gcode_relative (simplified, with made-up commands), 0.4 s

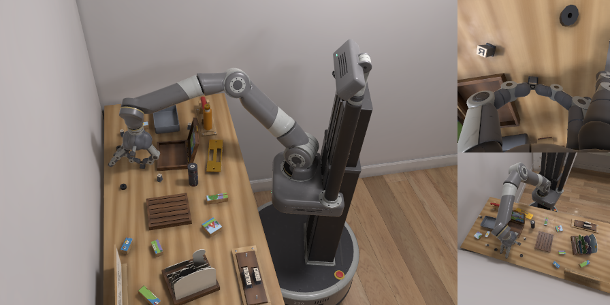R 706 59 33, 0 1 -100, 100 -2 0, 8, tips 0 -18 158, 30 119 162, 0 13 159, -30 114 166. Base. Camera 254 1374 1433, 5 -71 -71, -100 -8 1

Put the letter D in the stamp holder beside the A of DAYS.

G91 G1 X-2.1 Y8.4 Z34.8 A-0.3 B-2.5 C1.5 S0.0
M100 (index) 0.0 -8.0 6.0
M100 (middle) 0.0 1.0 0.3
M100 (ring) 0.0 -1.7 1.1
